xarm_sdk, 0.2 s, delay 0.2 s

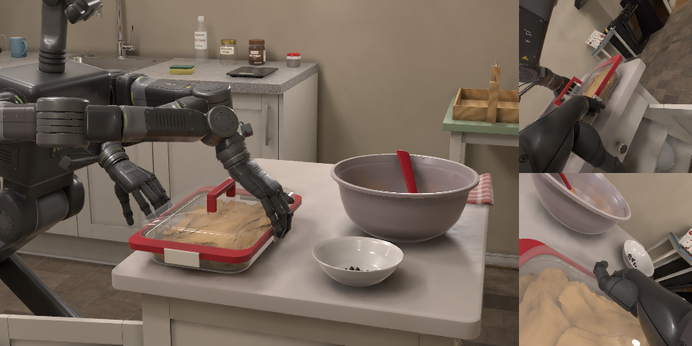R 661 -78 45, -6 0 -100, 100 3 -6, 0, tips 63 87 73, 21 97 125, 4 98 125, -13 99 120, -29 104 102. L 384 -108 19, 31 4 -95, -88 39 -27, 96, tips 15 12 123, 22 -106 124, 4 -106 125, -11 -104 122, -28 -105 102. Base. Camera 1304 -1358 573, -43 86 -28, 89 45 0
right.set_servo_cartesian([660.6, -78.3, 45.0, -176.3, 0.2, 91.5])
right.set_gripper_position(0)
right.move_thumb(63.0, 86.6, 72.7)
right.move_index(21.2, 96.7, 124.7)
right.move_middle(4.0, 98.1, 125.5)
right.move_ring(-12.8, 99.0, 120.0)
right.move_little(-29.5, 104.1, 102.2)
left.set_servo_cartesian([383.5, -108.5, 18.6, -164.2, 9.0, -111.3])
left.set_gripper_position(850)
left.move_thumb(14.9, 12.5, 122.6)
left.move_index(21.6, -105.9, 124.0)
left.move_middle(3.9, -106.2, 125.0)
left.move_ring(-11.1, -103.7, 122.1)
left.move_little(-27.8, -104.6, 102.1)
base.move(0.0, 0.0, 0.0)

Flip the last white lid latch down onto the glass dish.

right.set_servo_cartesian([671.4, -76.5, 50.4, -175.9, 0.2, 91.2])
right.move_thumb(63.6, 88.1, 71.2)
right.move_index(20.6, 86.9, 126.2)
right.move_middle(4.0, 82.1, 123.8)
right.move_ring(-12.4, 82.9, 122.5)
right.move_little(-29.5, 103.7, 102.6)
left.set_servo_cartesian([370.0, -110.6, 24.3, -164.3, 9.0, -111.2])
left.move_thumb(14.9, 12.6, 122.6)
left.move_index(20.9, -105.8, 123.7)
left.move_middle(3.9, -105.2, 125.2)
left.move_ring(-13.1, -107.3, 121.4)
left.move_little(-28.0, -104.0, 102.6)
base.move(-0.3, 0.1, 0.0)
